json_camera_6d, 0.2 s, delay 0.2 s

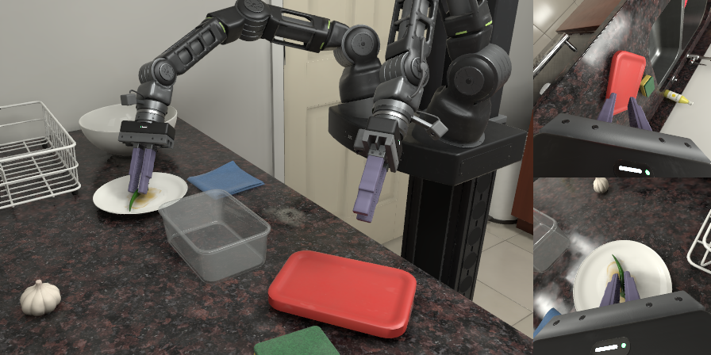R -277 22 1073, -12 97 -21, -98 -7 20, 11. L 157 54 806, -33 90 -28, -31 -38 -87, 27. Camera 492, -2 -91 -42
{"right": {"position": [-0.277, 0.022, 1.073], "rotation": [-0.184, -0.225, -0.957, -0.976, -0.073, 0.205], "gripper": 0.011}, "left": {"position": [0.157, 0.054, 0.806], "rotation": [0.895, 0.201, -0.399, -0.306, -0.376, -0.875], "gripper": 0.027}}

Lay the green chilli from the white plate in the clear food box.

{"right": {"position": [-0.267, -0.027, 1.035], "rotation": [-0.179, -0.227, -0.957, -0.977, -0.072, 0.200], "gripper": 0.009}, "left": {"position": [0.157, 0.054, 0.806], "rotation": [0.895, 0.202, -0.399, -0.305, -0.376, -0.875], "gripper": 0.027}}
